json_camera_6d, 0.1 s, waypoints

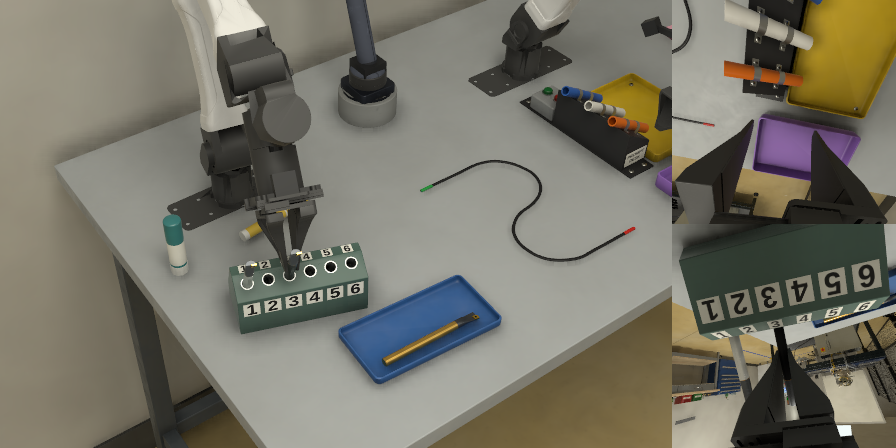R -58 49 1214, 19 98 4, 96 -20 19, 11. L 518 -164 1449, -9 71 70, 82 -34 45, 75. Camera 959, -1 -74 -67
{"right": {"position": [-0.058, 0.049, 1.214], "rotation": [-0.195, 0.001, 0.981, 0.962, -0.195, 0.192], "gripper": 0.011}, "left": {"position": [0.518, -0.164, 1.449], "rotation": [-0.559, -0.615, 0.556, 0.825, -0.340, 0.453], "gripper": 0.075}}

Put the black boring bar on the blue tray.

{"right": {"position": [-0.052, 0.030, 1.165], "rotation": [-0.193, 0.007, 0.981, 0.963, -0.189, 0.191], "gripper": 0.001}, "left": {"position": [0.518, -0.164, 1.449], "rotation": [-0.559, -0.615, 0.556, 0.825, -0.340, 0.452], "gripper": 0.075}}
